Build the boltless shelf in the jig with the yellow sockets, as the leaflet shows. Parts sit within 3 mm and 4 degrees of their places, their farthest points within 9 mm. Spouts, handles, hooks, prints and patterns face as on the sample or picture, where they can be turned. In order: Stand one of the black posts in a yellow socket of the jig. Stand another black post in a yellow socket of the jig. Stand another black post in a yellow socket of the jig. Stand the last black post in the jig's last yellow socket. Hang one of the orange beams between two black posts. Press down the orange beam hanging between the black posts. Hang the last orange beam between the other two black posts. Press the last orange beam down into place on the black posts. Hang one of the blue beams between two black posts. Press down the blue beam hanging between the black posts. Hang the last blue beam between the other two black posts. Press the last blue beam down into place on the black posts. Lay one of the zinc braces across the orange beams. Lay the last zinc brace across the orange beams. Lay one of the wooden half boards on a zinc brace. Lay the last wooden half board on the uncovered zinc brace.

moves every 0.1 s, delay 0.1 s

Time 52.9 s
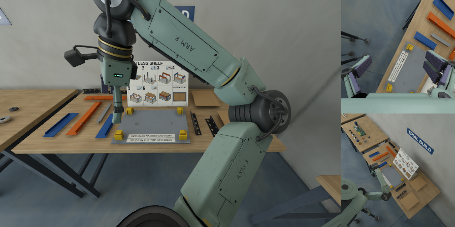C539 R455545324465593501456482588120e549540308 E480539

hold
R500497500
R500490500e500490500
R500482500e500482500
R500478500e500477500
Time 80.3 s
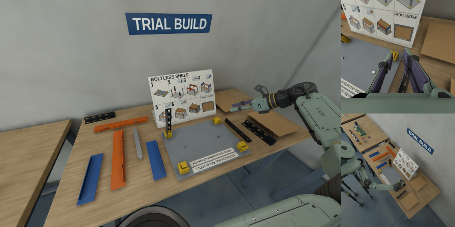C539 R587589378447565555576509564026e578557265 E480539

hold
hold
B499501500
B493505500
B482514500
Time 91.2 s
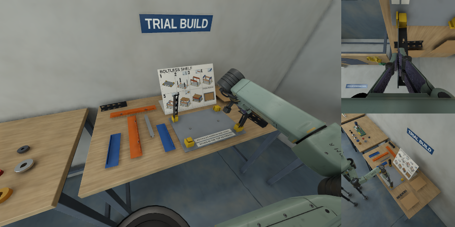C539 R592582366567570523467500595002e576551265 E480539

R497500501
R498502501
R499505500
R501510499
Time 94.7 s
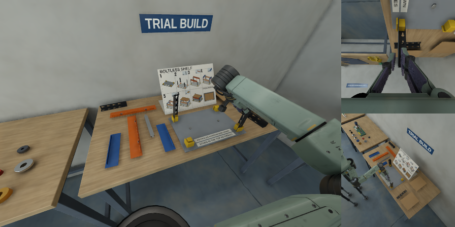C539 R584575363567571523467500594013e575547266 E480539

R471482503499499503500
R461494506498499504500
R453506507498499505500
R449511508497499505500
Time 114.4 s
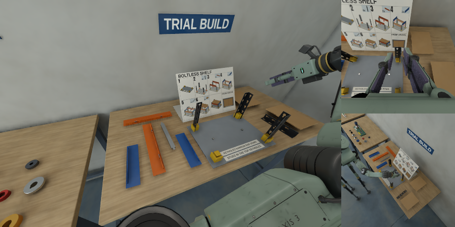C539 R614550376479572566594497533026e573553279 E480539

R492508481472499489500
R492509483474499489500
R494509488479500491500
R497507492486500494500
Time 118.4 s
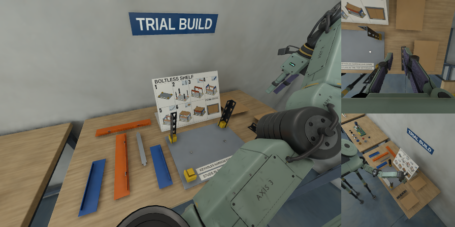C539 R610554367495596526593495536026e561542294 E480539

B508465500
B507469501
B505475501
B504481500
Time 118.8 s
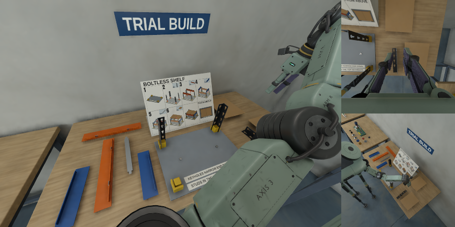C539 R610554367495596526593495536026e562542295 E480539

B503487499
B502493500
hold
hold
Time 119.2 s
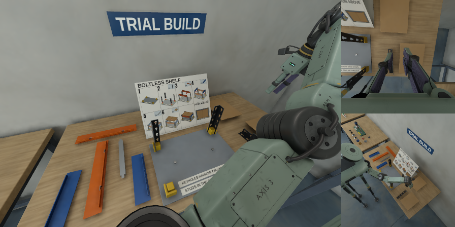C539 R610554367495596526593495536026e561542294 E480539

hold
hold
hold
R497504500499500499500
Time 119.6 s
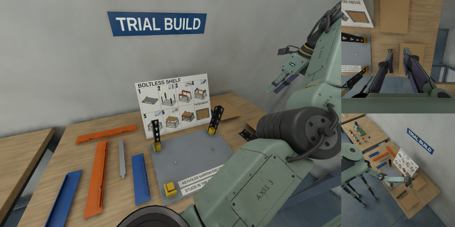C539 R610554367495596526593495536026e561542294 E480539

R494509498497499499500
R493518494493499497500
R492525489489498494500e515515487
R493531483482498492500e509505484
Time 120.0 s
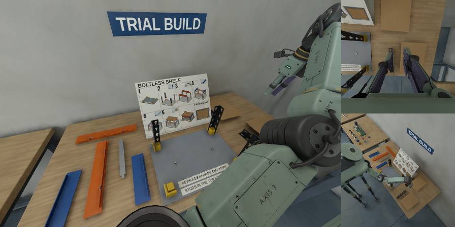C539 R608558367497598522593495537026e565546292 E480539

R496533479477498491500e501492489
R498529480474498490500e492484502
R499527484473499491500e483481515
R498522493474500492500e474483531
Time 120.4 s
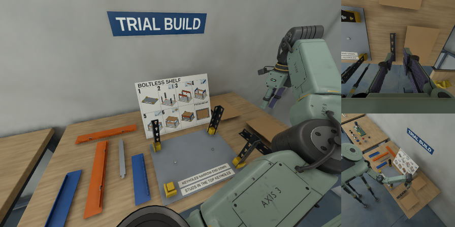C539 R606572358511599487591495542026e564543290 E480539

R498519501477502493500e468493541
R497521509483502494500e471505542
R497527514488502495500e476517538
R498536513493501497500e488520524
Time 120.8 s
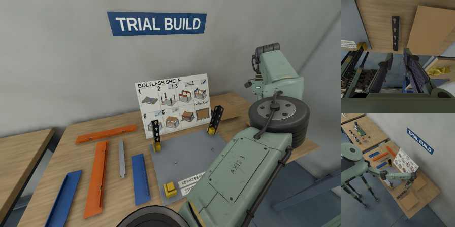C539 R605580359518590461591499541026e555542303 E480539

R498541509
R500540502499500499500
R501535499
R502525498
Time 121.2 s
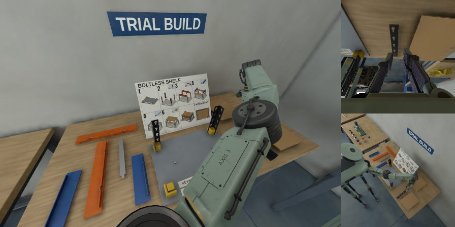C539 R605597362521587454592499540026e555551308 E480539

R501515499
R500507499
R500503500
hold
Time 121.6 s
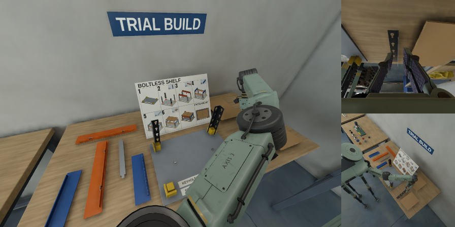C539 R605603362521587455592499540026e557552306 E480539

R500500500
hold
hold
R500505500
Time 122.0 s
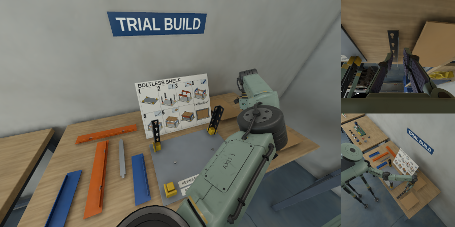C539 R605603362521587455592499540026e557552306 E480539

R501510499500501501500
R501517498
R502521497499501500500
R501521497499501500500
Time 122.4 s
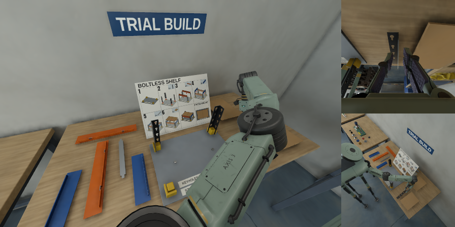C539 R605607361519587455592500539026e558553306 E480539

R502518497
R501512498
R501508498
R500504499
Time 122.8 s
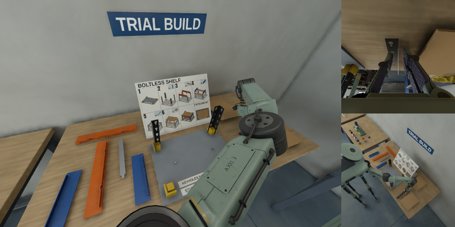C539 R606615360519586454592500538026e559556305 E480539

hold
hold
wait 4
R500499500
hold
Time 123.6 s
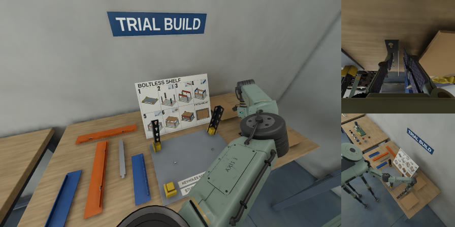C539 R606616360519587454592500538026e560556305 E480539

hold
hold
R500500500500500500474
hold
hold
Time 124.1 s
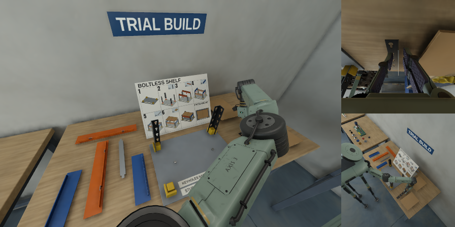C539 R606615360519587454592500538023e560556305 E480539

hold
hold
hold
hold
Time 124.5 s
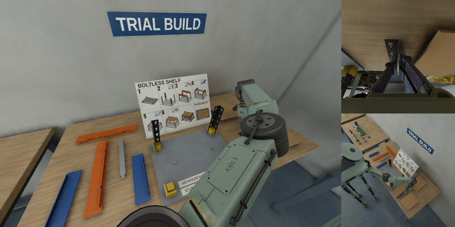C539 R606615360519587454592500538002e560556305 E480539

hold
R499497500
R499493500
R500485500
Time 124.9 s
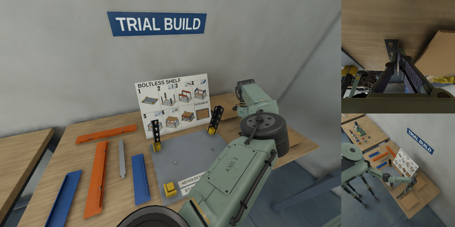C539 R606615360519587454592500538002e560556305 E480539

R500478500
R500471500
R500469500
R500474500
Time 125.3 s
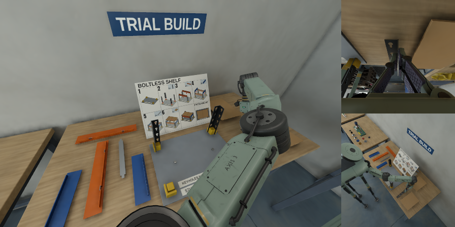C539 R606604360519587454592500538002e558552305 E480539

R499482499
R499492499
R500497500
hold
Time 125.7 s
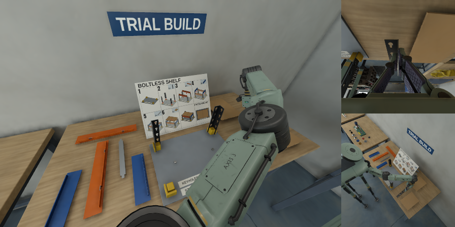C539 R605599360519587454592500538002e557550305 E480539

hold
hold
B500499500
B499495500
B499491500
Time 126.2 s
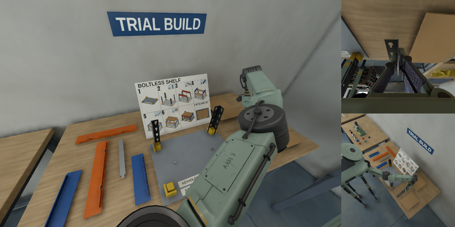C539 R606599360519587454592500538002e557550306 E480539

B498487500
B498483500
B497479500
B497476500
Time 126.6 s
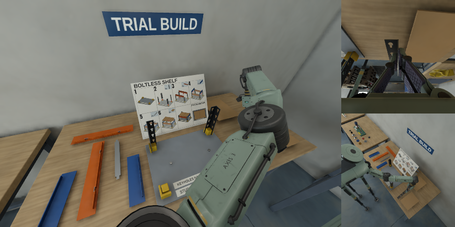C539 R606599360519587454592500538002e557550306 E480539

B497473500
B497470500
B496467500
B495465500
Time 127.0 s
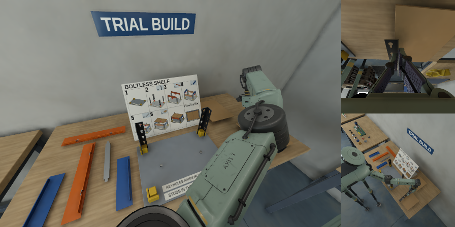C539 R606599360519587454592500538002e555550305 E480539

B495463500
B495460500
B495458500
B495456500
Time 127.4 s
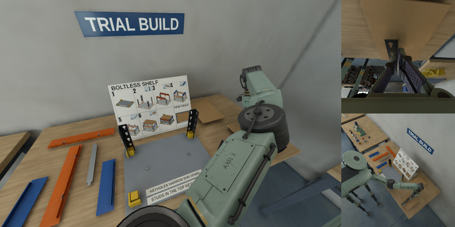C539 R606599360519587454592500538002e556550306 E480539

B494454500
B494453500
B494454499
B494453499
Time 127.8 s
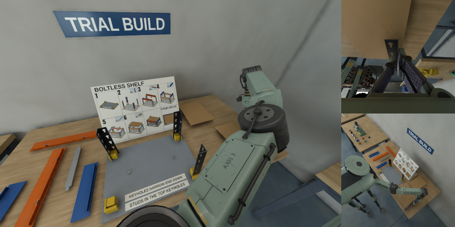C539 R606599360519587454592500538002e557550306 E480539

B494453500
B494453500
B495453500
B495455500
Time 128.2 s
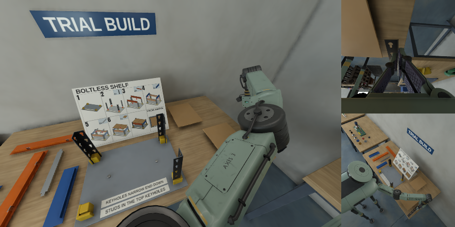C539 R606599360519587454592500538002e556550306 E480539

B495456500
B494457500
B495459500
B495461500
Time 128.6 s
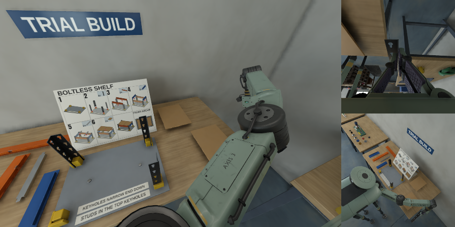C539 R606599360519587454592500538002e554550305 E480539

B496464500
B496467500
B496469500
B496473500
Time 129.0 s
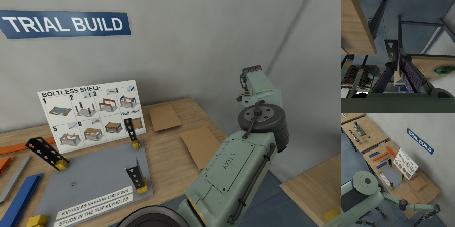C539 R606599360519587454592500538002e556550306 E480539

B497476500
B497479500
B498482500
B498486500
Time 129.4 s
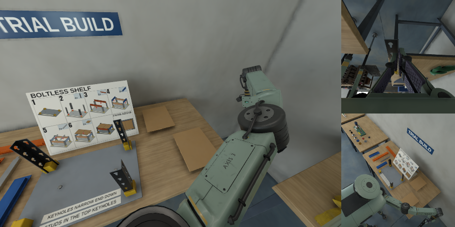C539 R606599360519587454592500538002e555550306 E480539

B499490500
B499494500
hold
hold
